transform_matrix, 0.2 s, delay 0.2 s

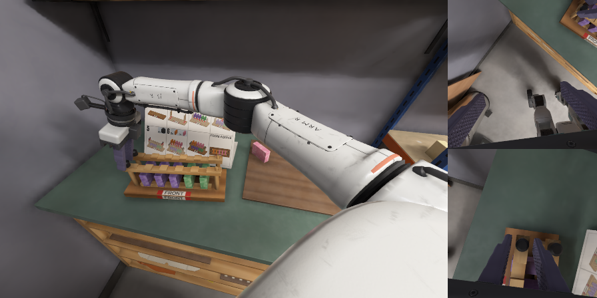R 653 -23 143, 20 24 -95, 77 -64 0, 36. L 480 216 404, 0 0 -100, 0 -100 0, 128. Base. Head -36 40. Camera 139 -50 533, 62 -45 -64, -59 -81 0
right matrix: 0.604 0.772 0.199 0.653 0.735 -0.636 0.237 -0.023 0.309 0.003 -0.951 0.143; gripper: 0.036
left matrix: 1.000 0.000 0.000 0.480 0.000 -1.000 0.000 0.216 0.000 0.000 -1.000 0.404; gripper: 0.128
base: 0.000 0.000 0.000
head: -0.627 0.697

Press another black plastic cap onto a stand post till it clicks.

right matrix: 0.615 0.766 0.185 0.635 0.732 -0.643 0.226 -0.055 0.292 -0.004 -0.956 0.180; gripper: 0.039
